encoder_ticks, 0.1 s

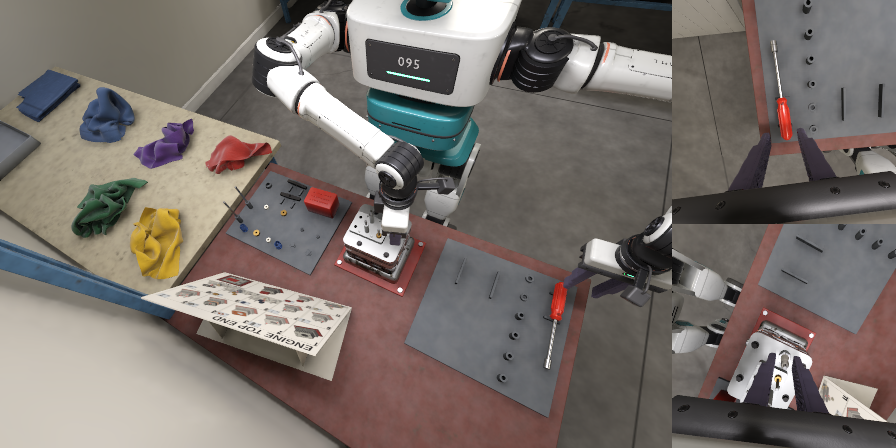R joints 110 -6 -107 77 -66 77 150, 423 95 194, 0 0 -100, 95 30 0, 28. L joints 76 94 -84 107 89 -83 -165, 342 507 122, 0 0 -100, 5 -100 0, 44. Torso joints 380. Base. Camera 724 209 866, -35 -34 -88, -47 87 -15
3296,1977,830,2922,1297,2923,3751,28,2917,3123,1097,3263,3060,1107,176,44,380,0,0,2048

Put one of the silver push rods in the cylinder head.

3331,2003,856,2928,1321,2961,3736,20,2917,3122,1097,3264,3060,1106,177,44,380,0,0,2048
